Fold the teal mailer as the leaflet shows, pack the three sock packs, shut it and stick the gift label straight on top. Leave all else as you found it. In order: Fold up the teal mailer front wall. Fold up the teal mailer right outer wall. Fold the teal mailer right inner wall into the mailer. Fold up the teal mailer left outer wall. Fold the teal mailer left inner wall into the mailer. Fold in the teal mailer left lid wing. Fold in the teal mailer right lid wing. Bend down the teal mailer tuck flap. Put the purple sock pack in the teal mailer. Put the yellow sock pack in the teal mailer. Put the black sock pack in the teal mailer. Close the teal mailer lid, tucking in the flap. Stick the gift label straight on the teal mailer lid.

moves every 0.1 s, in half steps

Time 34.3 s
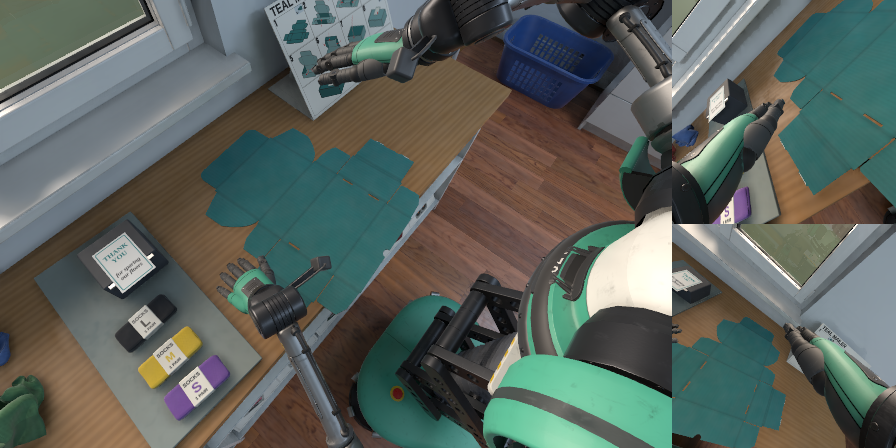C563 R514600355500600500424500565030t555604574i527644597m504653602r482645597l461619589e602573387 L469675296507600493571490430030t556396574i527356597m505347602r482355598l460379588e524649213

hold
Rl499503497
hold
L500500500
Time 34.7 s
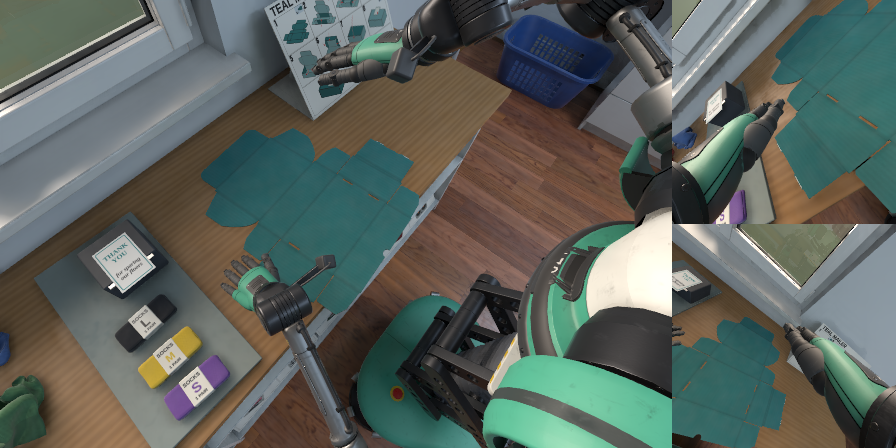C563 R514600355500600500424500565030t555604574i527644597m504653602r482645597l460622587e602573387 L470676298506600494570492430030t556396574i527356597m505347602r482355598l460379588e525650213

Rl500502497
R499502497497500501500l500502497
R495506487489500504500l499503496
R491512473480502506500l499502497
R487516458469504509500
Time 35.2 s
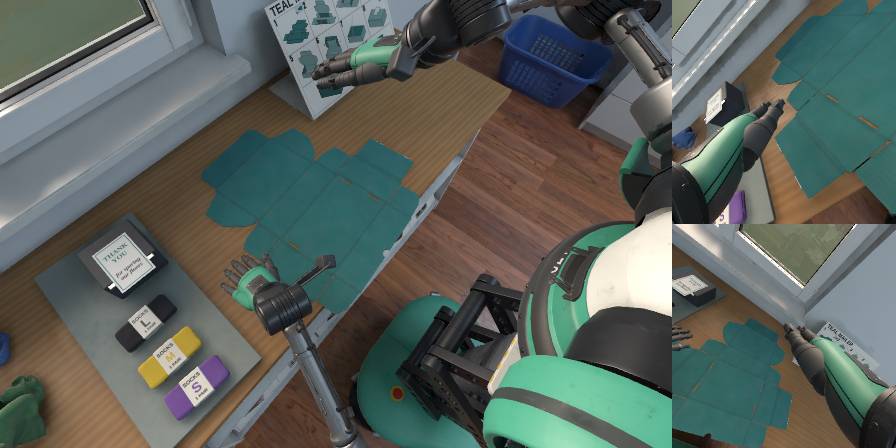C563 R513602352498600493424503565030t555604574i527644597m504653602r482645597l460623586e602575387 L470676298506600494570492430030t556396574i527356597m505347602r482355598l460379588e525650213

R483518443456504512500l500502498e499524502 Ll500498497
R479518428443508513500
R480512417430512513500
R480504408417516511500l500502497e502554505
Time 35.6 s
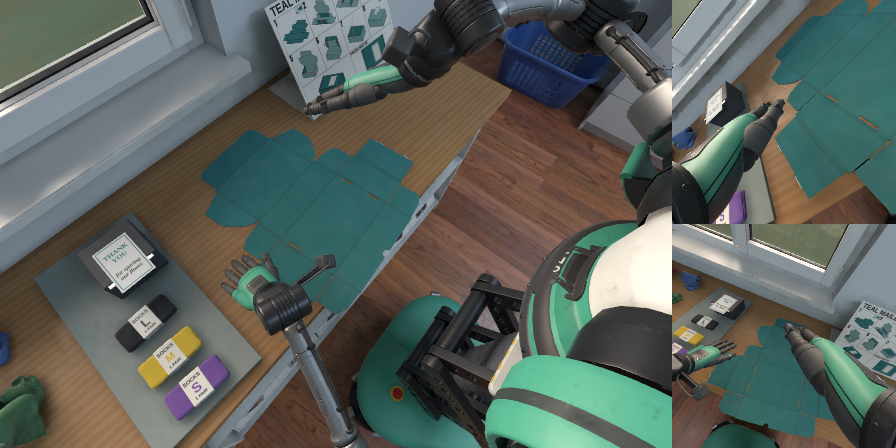C563 R509604339490592462426518565030t555604574i527644597m504653602r482645598l460623585e602582387 L470676298506600494570492430030t556396574i527356597m505347602r482355598l461379588e526649213

R480488406405520508500e507556503
R482470407392526504500e509564500
R482446416379532498500l499501498e514568498
R485432435368534488500l499501498e517574497
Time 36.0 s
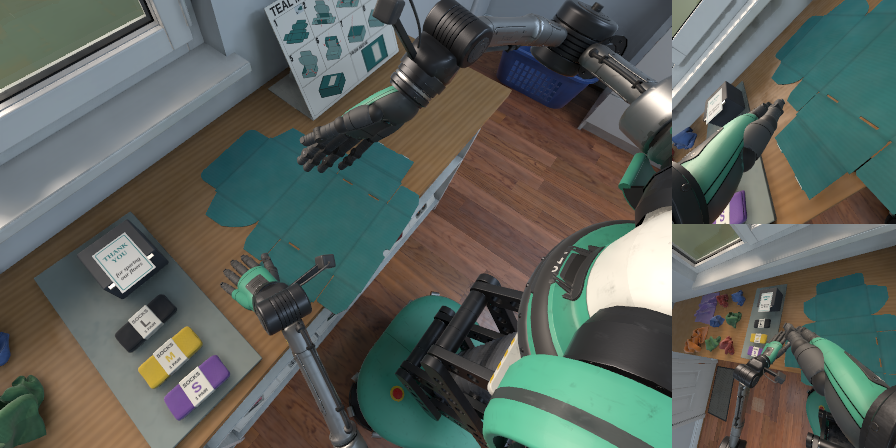C563 R505599318476547415434557549030t555604574i527644597m505653602r482645598l461623586e603594388 L470676298506600494570492430030t556396574i527356597m505347602r482355598l461379588e525650213

R483418465359536479500
R481408502352536471500l500501498
R479406539342534464500l500503497
R482410571334528458500
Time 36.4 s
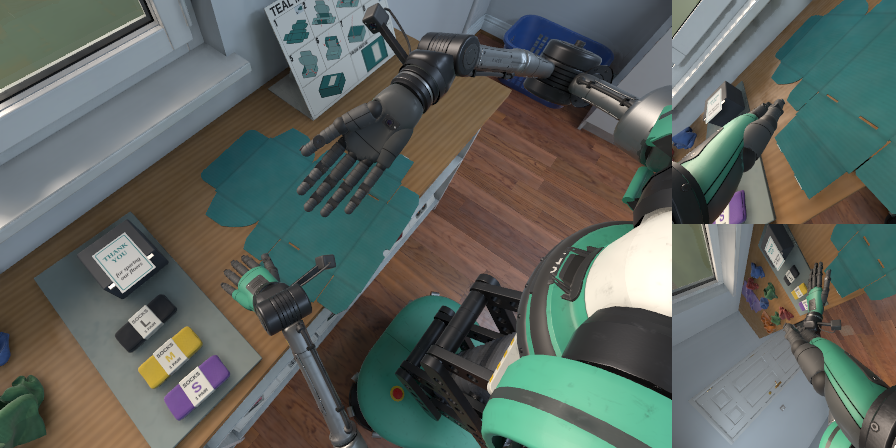C563 R500576315450453428456586474030t555604574i527644597m505653602r482645598l460622587e608610385 L470676298506600494570492430030t556396574i527356597m505347602r482355598l461379588e525650213

R484418599324518456500
R486432617321506457500
R488458627322498459500l500499501
R488490632327492464500
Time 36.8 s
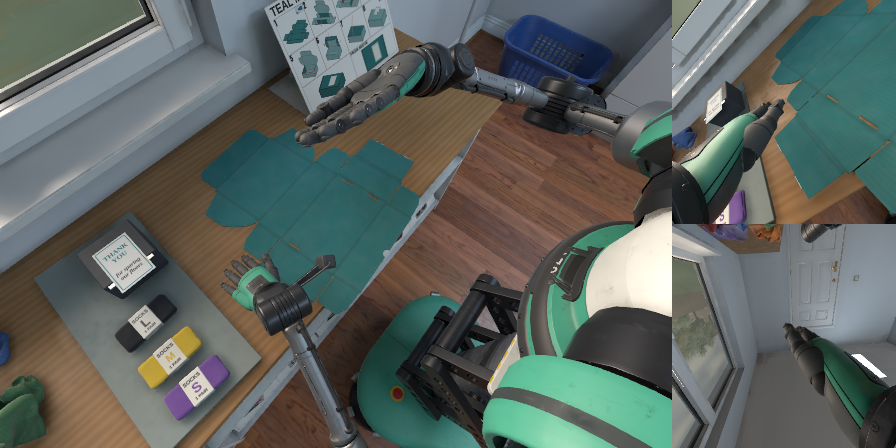C563 R495562341425435513472513405030t555604574i527644597m505653602r482645598l460624584e612624380 L470676298506600494570492430030t556396574i527356597m505347602r482355598l461379588e525650213

R488528632330492465500
R491566631337494466500e512562452
R493604630346500466500e516556452
R502640630359512461500e520550454
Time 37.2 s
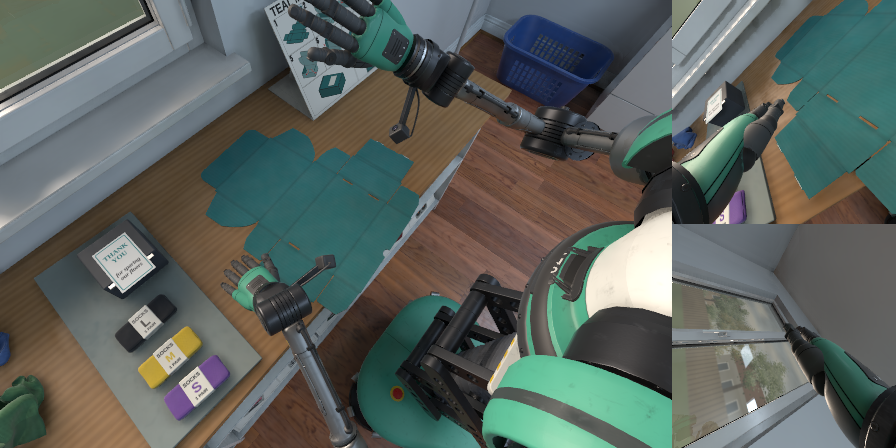C563 R493573366414492550469430435030t555604574i527644597m505653602r482645598l460623585e615636372 L470676298506600494570492430030t556396574i527356597m505347602r482355598l461379588e525650213

R515664622378522455500e523542460
R531678606398526449500e526534468
R547680582412526447500e528526474
R561676558426522447500e528522478
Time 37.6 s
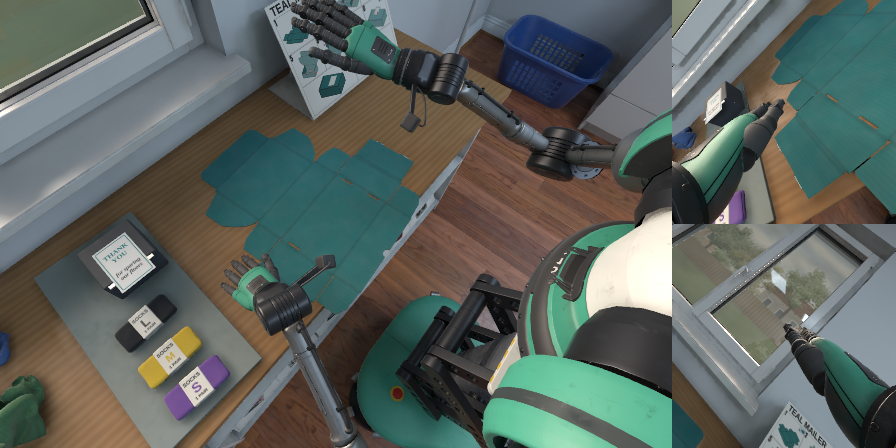C563 R499614391433565537436425516030t555604574i527644597m505653602r482645598l460623585e621643365 L470676298506600494570491430030t556396574i527356597m505347602r482355598l461379588e525650213

R571666541437518446500e529518481
R582658528447512444500e528514483
R590648521461508443500e529510485
R596640517471502444500e531508486
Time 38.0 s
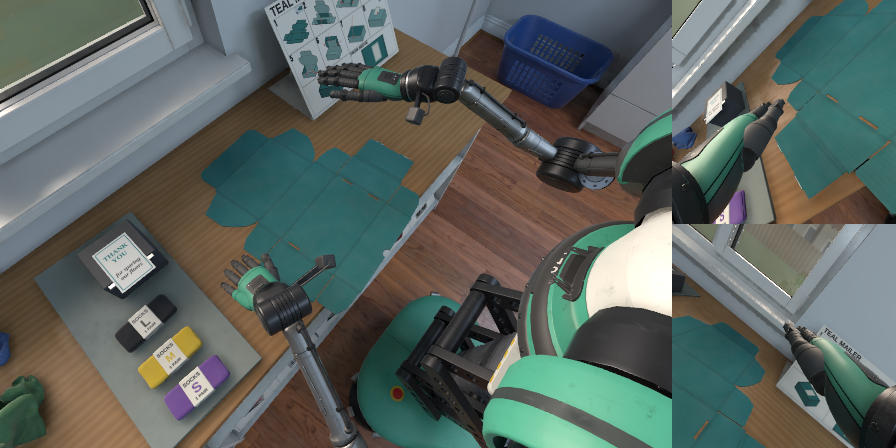C563 R514645396463592513419461544030t555604574i527644597m505653602r482645598l460623585e628646361 L470676298506600494570492430030t556396574i527356597m505347602r482355598l461379587e525650213

R599626516479498448500e529506490
R593604514485494453500e527504491
R580582509489492462500e520502494
R559556506493494472500e515500496
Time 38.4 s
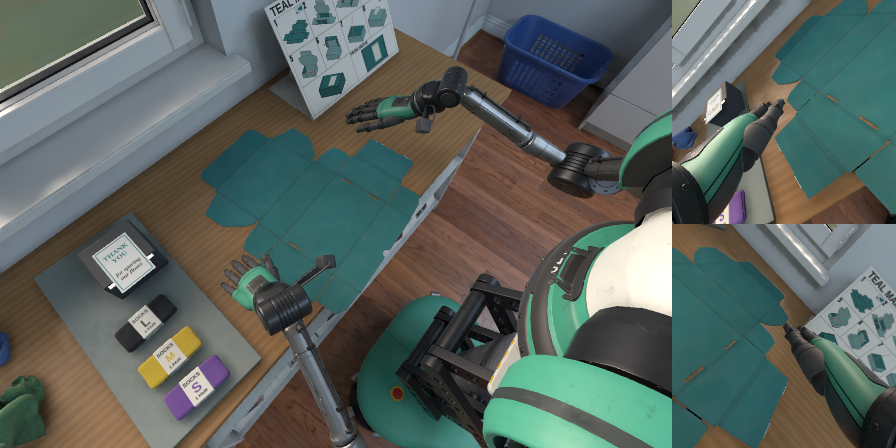C563 R535670399497600499411498545030t555604574i527644597m505653602r482645598l460623585e634647359 L470676298506600494570492430030t556396574i527356597m505347602r482355598l461379587e525650213

R536532504497496483500e508500497
R515514501
R504504500499500497500
hold
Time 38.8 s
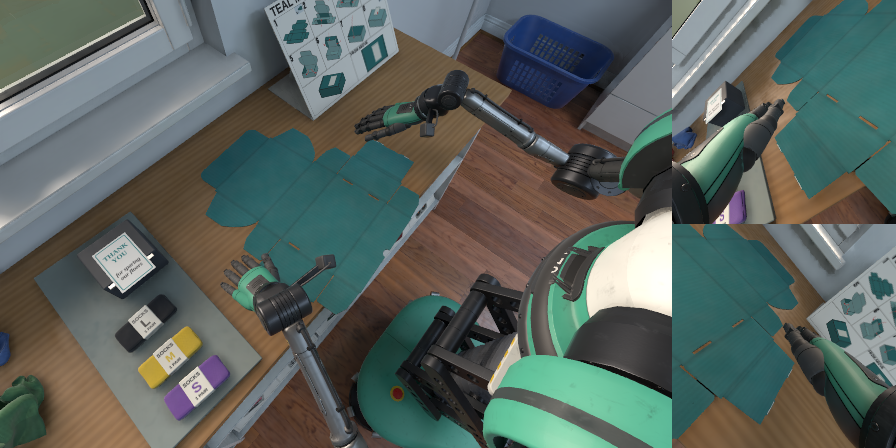C563 R542676399508600497410508542030t555604574i527644597m505653602r482645598l460623585e635647358 L470676298506600494570492430030t556396574i527356597m505347602r482355598l460378587e525650213

hold
R501524498 L503524499
R504548497 L504548500
R508562497 L507562499l499497496
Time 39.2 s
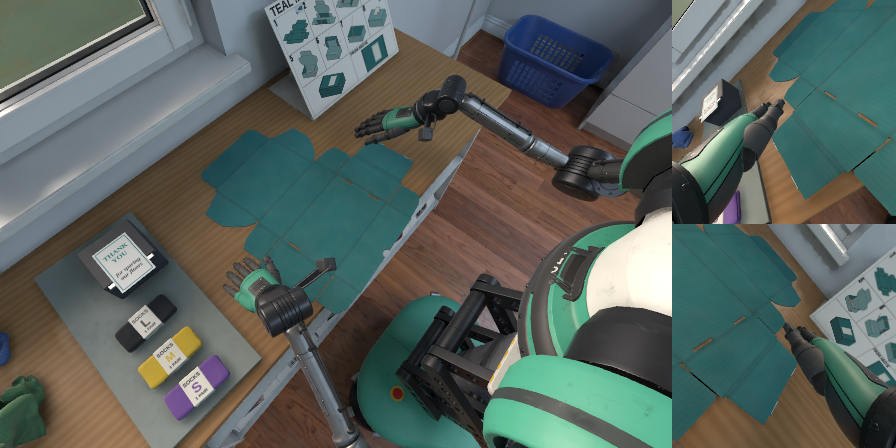C563 R542680399508600496410509543030t555604574i527644597m505653602r482645598l460623585e636648357 L471680298506600494570491430030t556396574i527356597m505347602r482355598l460378587e527651213

R508560497 L508560497500502500500
R509558495 L509558495l500498498
R507550495 L507550495l500499498
R504528495 L504530497l500498498
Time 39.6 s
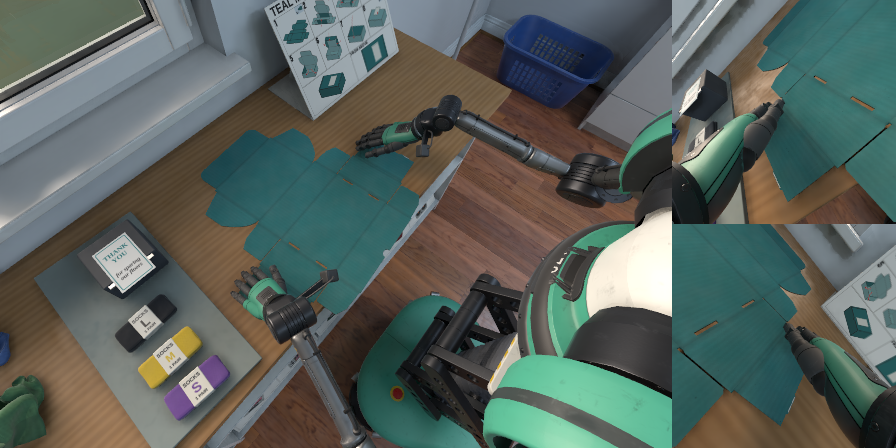C563 R544693398508600496410509543030t555604574i527644597m505654601r482645598l460623585e638649354 L472693297506600494570491429030t556396574i527356597m505346601r482355598l460377585e531652211

R503510499 Lm499500500l500500499
Ll500501501
Rm500497503
R504504497 L502504496
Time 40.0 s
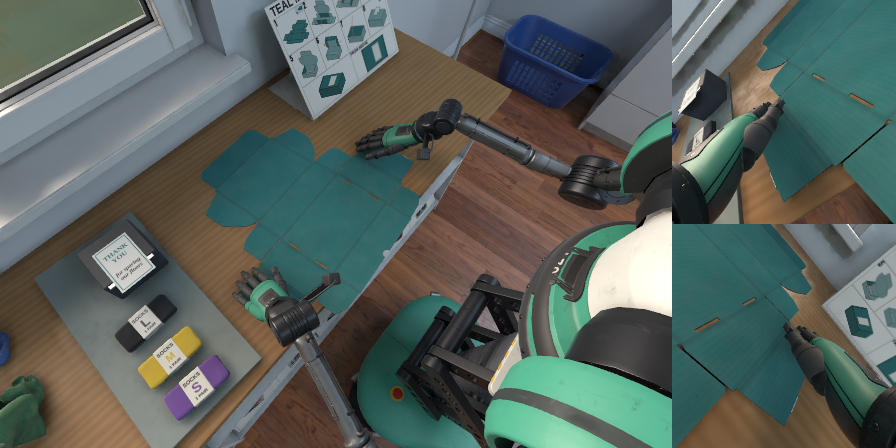C563 R544694398507600497410507543031t555604574i527644596m504655599r482645598l460623585e638650353 L472694297505600495570493429031t556396574i526356596m504344599r482355598l460377585e532652211

R519504483m500496504 L515504487m500503503
R540502468499502497500 L527502475497502496500i501501501
R551502458499504497500m501497504 L538502467497504496500m500505505
R555502455497504496500m501497504 L539502465497504496500m500505506
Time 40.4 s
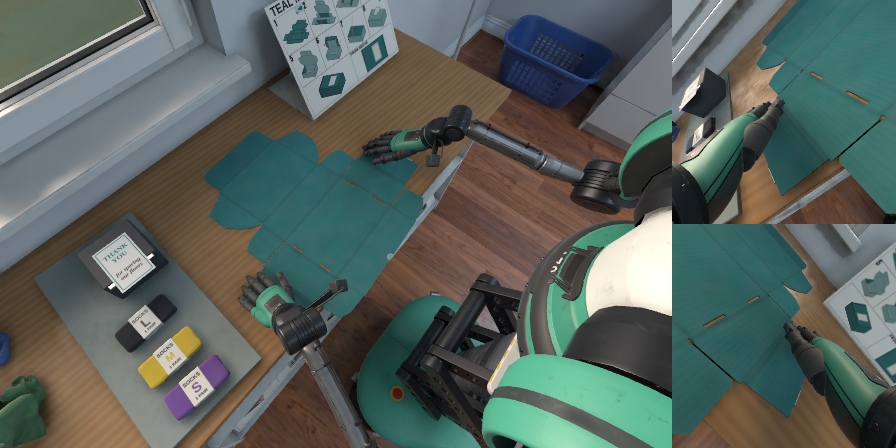C563 R550694394506600497411507544031t555604574i527644596m504655599r482645597l460623585e646650350 L477694294505600495569493428031t556396574i527356596m504344599r482355597l460377585e535651206

R553502454497504496500m501496505 L541502466497504496500i500502502
R552502456497504496500m501495506 L538502467496504498500r501500500
R551502458497504496500m500495506 L538502467496504498500m501505506
R548502459497504496500m500495507 L536502471497504496500m501506507
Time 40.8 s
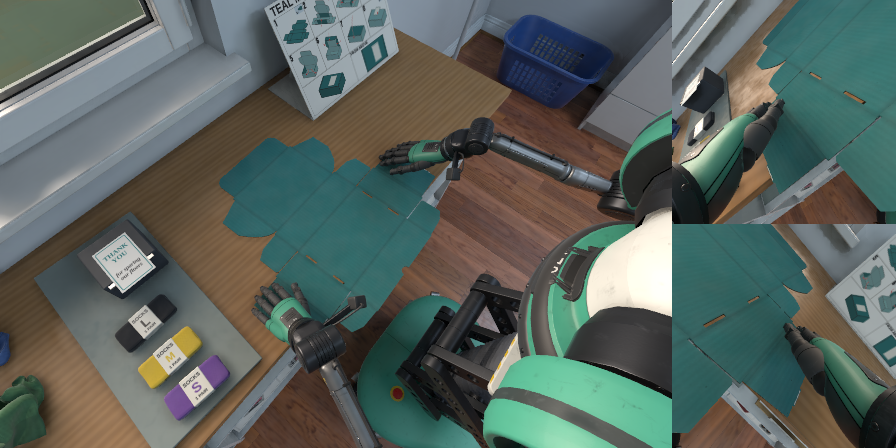C563 R559694386506600497412507547031t555604574i527644596m504655600r482645597l460623585e657648343 L483694288504600495567493426030t556396574i527357597m504345600r482355597l460377585e540648198

R533502473m500494507 L524502478
Rm500495506
Rm501494507 Lm501506506
Rm501495506 Li500499499
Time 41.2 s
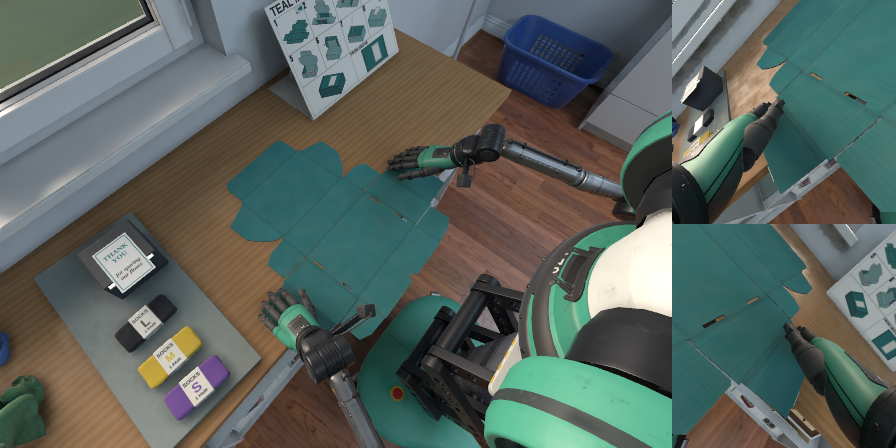C563 R565694382506600497412507548030t555604574i527644597m504654601r482645597l460623585e661647340 L487694285505600495566493425030t556396574i527357598m504346601r483355597l460377585e542647195

R502500501 L497500501499502497500m500506507
R503480504500494500500m500493507 L480482504502510501500
R503460508501488503500m500492508 L460466510505520504500
R509466500504482506500m500498501 L447476514510528507500m501501501
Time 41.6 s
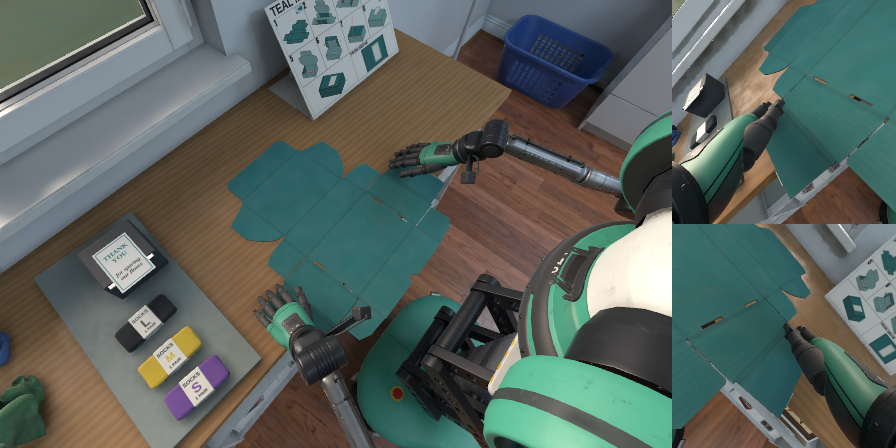C563 R565690382505600498411505544027t555604574i527644597m505648609r482645597l460623585e663645342 L483690286502600496561496421027t556396574i527357597m504351607r483355597l460377585e538645194

R520488485503478508500m500505494 L443500517514530509500m500496496
R532504460502474510500m500506493 L443514517516530508500m500495495
R538506443502474510500 L446516521516530508500
R541506429502476510500m500502498e560462458 L449516524516530508500m500498497e459492516
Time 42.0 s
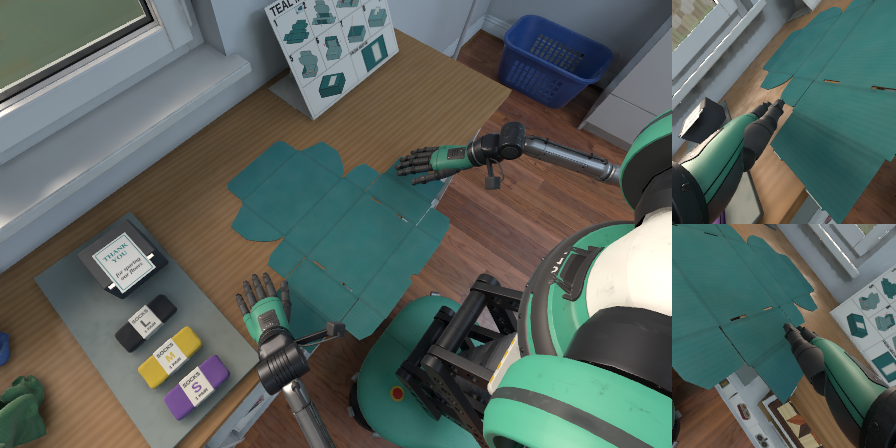C563 R571689376498600501404498528029t555604574i527644597m505652603r482645597l460623585e673638340 L471691290497600506542507410030t556396574i527356597m505347603r483355597l460377585e528642194

R539506423502478510500 L452518526517528506500m500498497
R536508420500478509500 L456518528515526505500
R534506419500478509500 L456516528515524505500m500499498
R532508420500478509500 L458516528514524502500
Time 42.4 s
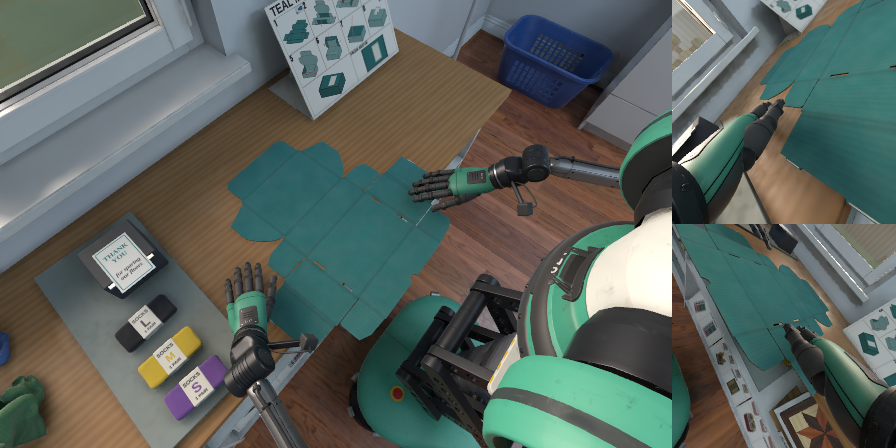C563 R578690360491600501401491513030t555604574i527644597m505653602r482645597l460623585e685629331 L461695296495598518524518405029t556396574i527356597m505348604r483355597l460377585e520641200

R527508420498478508500 L459516529514526502500m500498497
R520508421498478508500 L458518531516528503500m500497497
R514512425498478508500 L459520534517528501500
R501528429499480506500 L467526537515528501500m500497496
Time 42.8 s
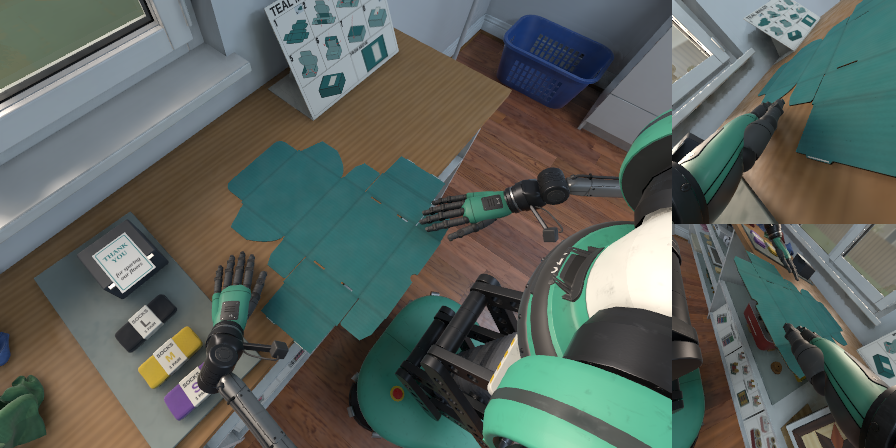C563 R583692345486599500401486499030t555604574i527644597m505653602r482645597l460623585e691620329 L454698301498596528507528404029t556396574i527356597m505348604r483355597l460377585e514643213

R490542438499484506500 L477528538511524501500m500498497
R489544462498490504500 L490520526506514501500m500500499
R497538488 Lm500501500
R502534501 Lm500501501
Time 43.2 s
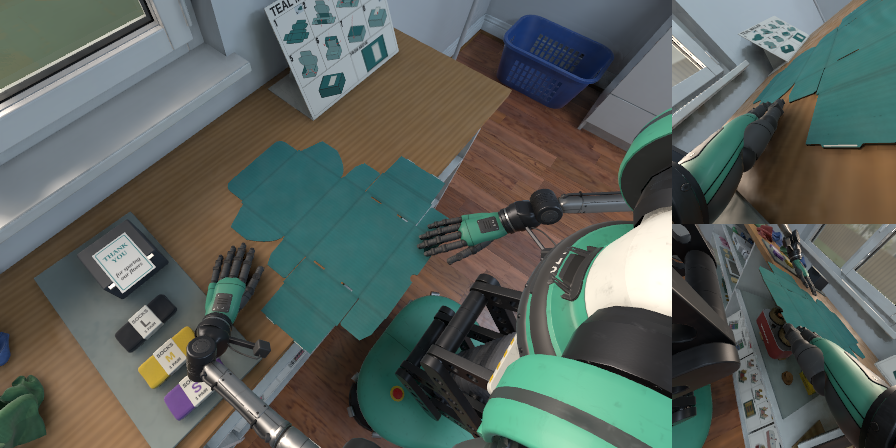C563 R581700335483598498402483489030t555604574i527644597m505654601r482645597l460623585e689623331 L450702308503594535494535406030t556396574i527356597m505346601r483355597l460377585e511644224

R504532502 L501500503501502503500
R502522501 L506504534506510510500
Rm500499502 L512508568515518520500
Rm500498502 L514506591520524523500
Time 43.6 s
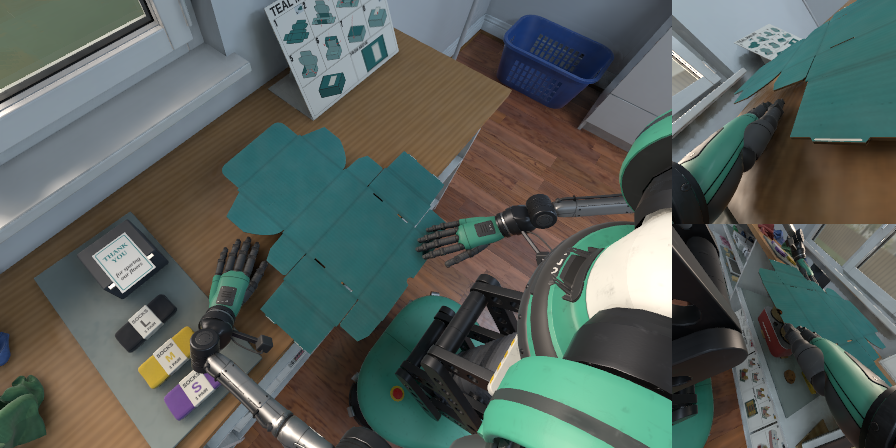C563 R581705335482598498402482489030t555604574i527644597m505654601r482646597l460623585e688624332 L451703315498592539485539409030t556396574i527356597m505347602r483355597l460377585e511645229

R499496502 L513500588521524521500
R494478508499494502500m499498502 L503484559511518514500
R488458516500486504500m499499501e499476557 L494470522499510506500
R481448522499480506500e493468579 L488464501494506504500
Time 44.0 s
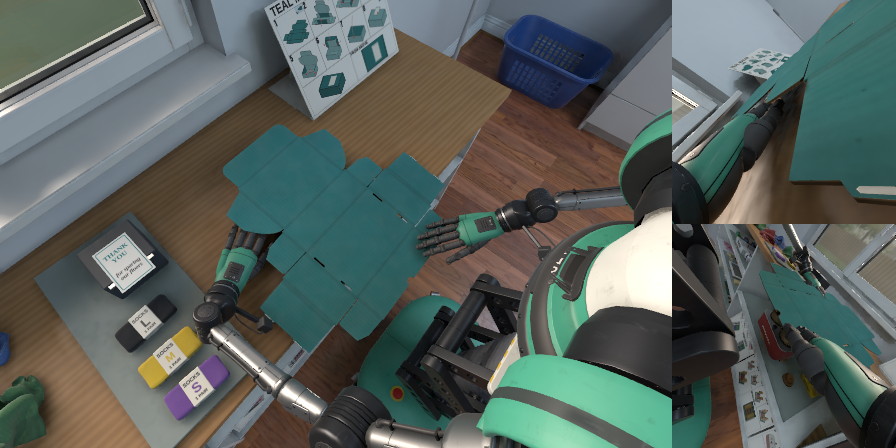C563 R581702336481598497403481486030t555604574i527644597m504653603r482645597l460623585e688622338 L452701327495588547470544415030t556396574i527356597m505347602r483355597l460377585e508642240

R472452522497478507500m500501499e480470592 L492468498495506502500
R453474529497474507500e455484607 L494480499
R437498539497470507500e435510600
R424508548499470506500
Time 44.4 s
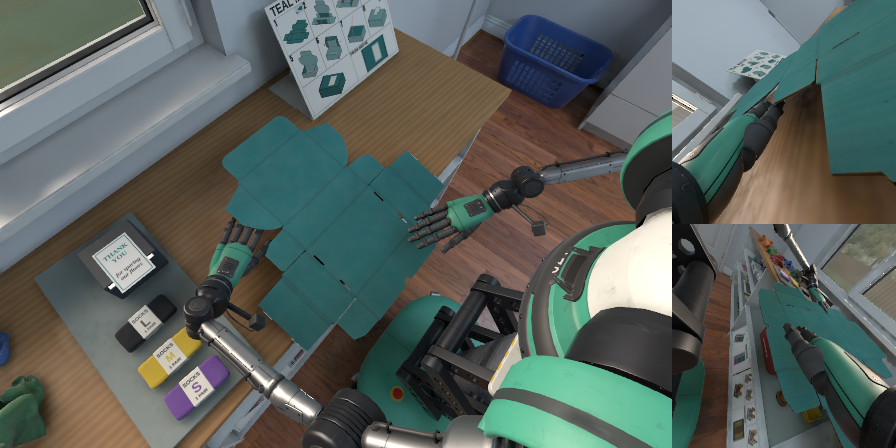C563 R571695342477597492409476467030t555604574i527644597m504654602r482645597l460623585e679619357 L450696327495589545467541415030t556396574i527356597m505347602r483355597l460377585e506641240

R416510546497470507500
R409508541497468507500 L501498498m499499500
R409508538497468507500
R419508535497468507500
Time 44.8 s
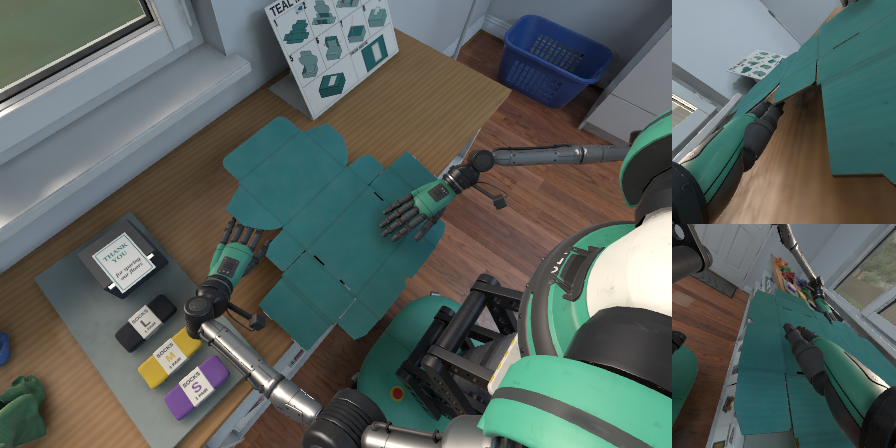C563 R553697351476596484419471448030t555604574i527644597m504654602r482645597l460623585e661635361 L450696327495589545467541415030t556396574i527356597m504346602r483355597l460377585e507641240

R433512532495468506500 Lm500501500
R459524525498474504500 Lm500502501
R482538518499482502500 Lm500501500
R497546512500488500500 Lm500499498
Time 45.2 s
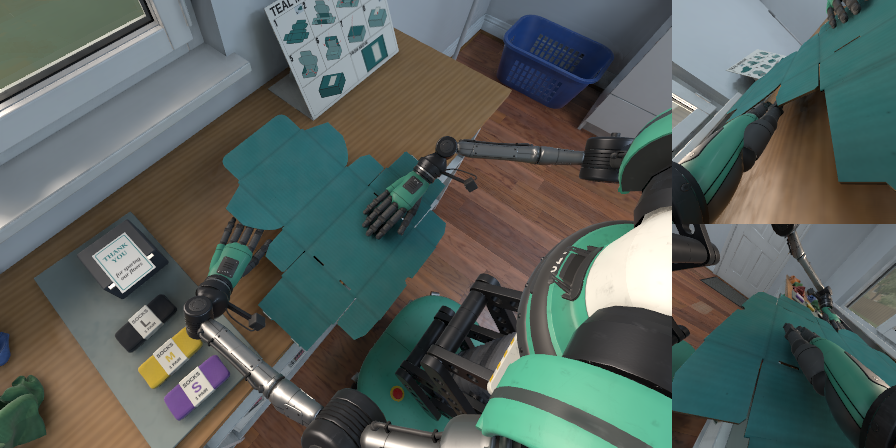C563 R543700355476595478431467435030t555604574i527644597m504654602r482646597l460623585e646642362 L450696327495589545467541415029t556396574i527356597m504348603r483355597l460377585e507641240

R502548510501492498500r500499501 Lt502500500m500498498
R504538506502496496500r500497504 Lm500497497
Ri500498502r500495506 Lt501500500
Ri500496505l500496505 Lt499500500m500499499
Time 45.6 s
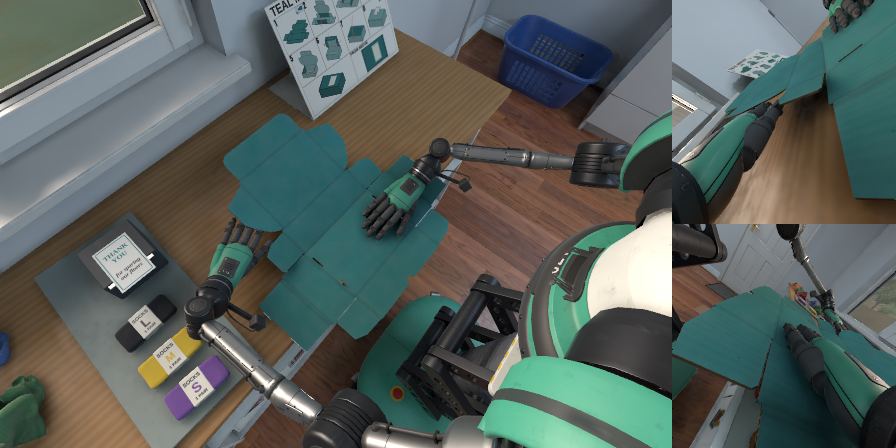C563 R542705357474593474436463432034t555604574i527647592m504658596r482650591l460626581e642644361 L450696327495589544467540415030t556396575i527357597m504346601r483355597l460377585e507641240

Rt499501500i500495506m501495507r500492509l499495505
Rm501494507r500493508l499495506 Li499499499
R506518501505500489500t500501500i500495506m501493508 L501494503t499499499
Ri500494507m501493508r501491510 L512476508499506497500
